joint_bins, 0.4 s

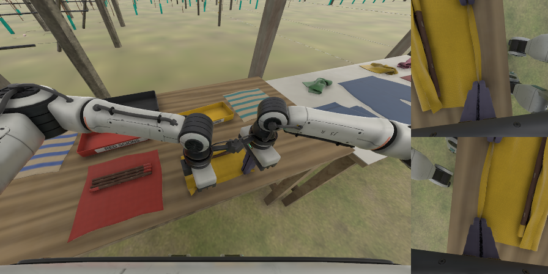R joints 75 42 -84 116 -102 92 -36, 389 -149 13, 0 0 -100, 94 33 0, 2. L joints 87 17 -98 114 83 -84 27, 333 17 14, 0 0 -100, -94 -33 0, 2. Torso joints 354. Base. Head 0 49. Camera 147 0 470, 66 0 -75, 0 -100 0

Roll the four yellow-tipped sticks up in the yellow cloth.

138 126 135 126 140 137 128 10 136 131 137 128 140 120 124 0 128 128 128 128 128 128
